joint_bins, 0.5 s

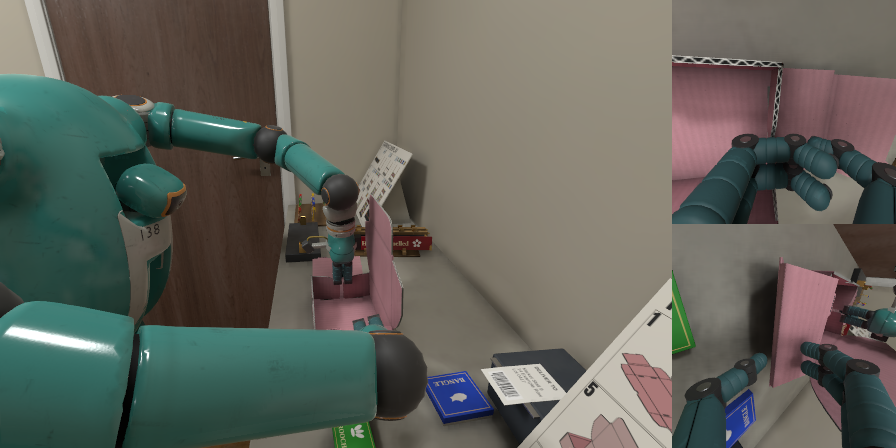R joints 58 64 -67 75 141 -53 -105, 520 -220 55, 12 79 -61, -17 62 77, 36, tips 0 -27 145, 12 26 146, -12 26 146. L joints 85 26 -81 73 77 -86 -25, 496 52 27, 1 17 -99, 1 99 17, 0, tips 0 31 129, 12 23 92, -12 22 90. Torso joints 481. Base. Camera 430 -646 425, 8 94 -33, 100 -9 -2

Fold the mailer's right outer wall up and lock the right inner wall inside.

132 129 128 138 124 134 138 73 128 128 128 128 128 128 128 128 128 128 128 128 128 128 128 128 0 128 128 128 128 128 128 128 128 128 128 128 128 128
